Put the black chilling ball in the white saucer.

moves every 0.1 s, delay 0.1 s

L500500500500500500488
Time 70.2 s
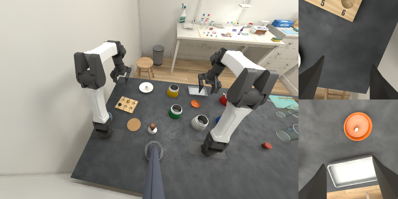C555 R597634356499600496401499515075 L451636378500600497401500515075

L499501493
L499503483500500500487
L497505471
L496506461500500500488
L496507455
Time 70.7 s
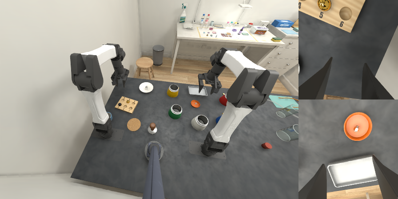C555 R597634356499600496401499515075 L450637371500600496401500515040

L497509452
L497512454
L497515460
L498516467
L499515474
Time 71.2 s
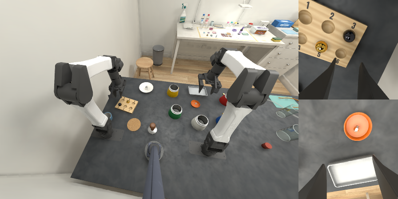C555 R597634356499600496401499515075 L448643351500600497401500515038

L500510483
hold
hold
hold
L501509499
L501518500
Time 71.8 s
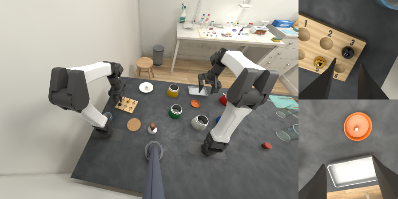C555 R597634356499600496401499515075 L448646346500600496401500515038

L501523500499500500500
L501522500
L501519499
L501515499
hold
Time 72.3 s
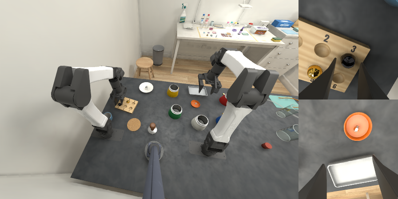C555 R597634356499600496401499515075 L448655346500600496401500515038

hold
L501503499
hold
L500503499499500500482
hold
L501503499500500501500
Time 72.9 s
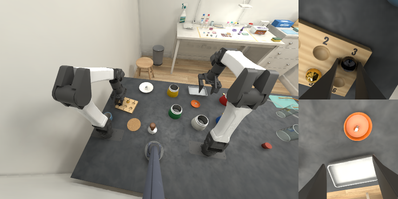C555 R597634356499600496401499515075 L448656346500600496401501515024

L501503500500500501494
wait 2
L501494501500496500500
L503484503500491500500
L510471510501487500500
L517464519503485499500
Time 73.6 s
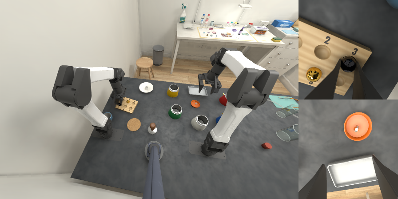C555 R597634356499600496401499515075 L449654346500600495401500511024

L526470531503484499500
L536482538502484499500
L541493542501484500500
L541497542501484500500
L541498543501483499500
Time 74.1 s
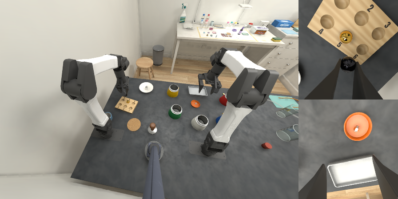C555 R597634356499600496401499515075 L461643360501600499401501485024

L541498544501483499500
L542499544501484499500
L543501542501484499500
L540506538501484499500
L535509534501484500500
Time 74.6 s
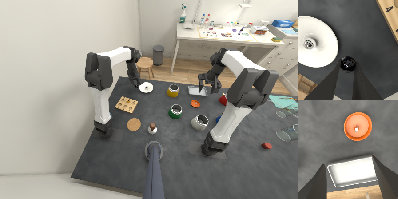C555 R597634356499600496401499515075 L480642381502600501408503460024

L526512526501486500500
L519512518501488500500
L510508510501492500500
hold
hold
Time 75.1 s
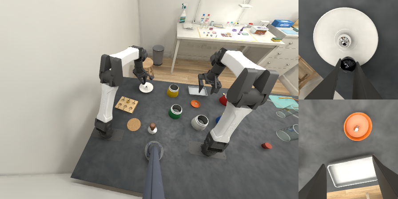C555 R597634356499600496401499515075 L491647392502600503419503441024

hold
L500507502
L498514502
L500518500
L500516500
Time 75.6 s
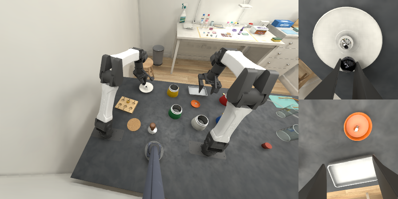C555 R597634356499600496401499515075 L491651392502600504420504441024

L501512501
L501511501
L499510501
L500509500
hold
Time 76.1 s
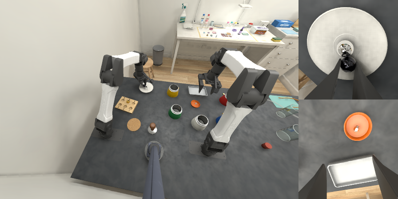C555 R597634356499600496401499515075 L491656392502600504420504441024

L499504501
hold
hold
L500500500
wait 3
L500501501500500500510
hold
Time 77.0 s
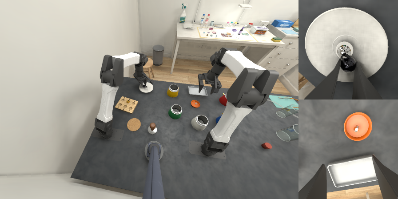C555 R597634356499600496401499515075 L491657392502600504420504441024

L500500500
hold
L500500500
L500494500
L500485500
L500472499
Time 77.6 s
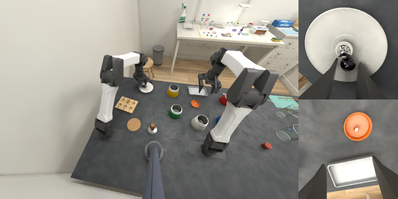C555 R597634356499600496401499515075 L491656392502600503420504441034

L499461496
L495458491
L492462486
L494475487
hold
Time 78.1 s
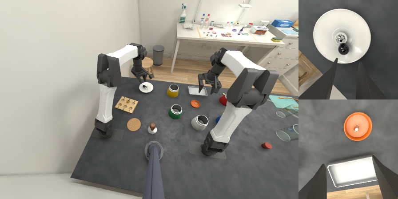C555 R597634356499600496401499515075 L489640389502600504420504441034

hold
L500499498
hold
hold
hold
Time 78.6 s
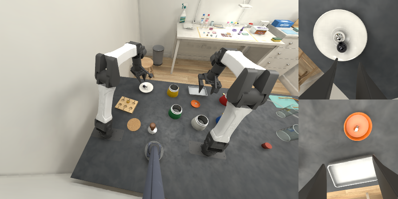C555 R597634356499600496401499515075 L489639388502600504420504441034

hold
hold
hold
hold
hold
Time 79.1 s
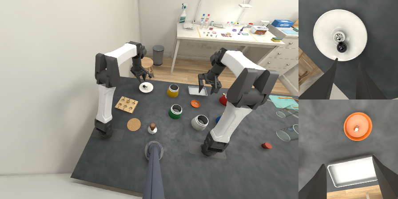C555 R597634356499600496401499515075 L489639388502600504420504441034

done
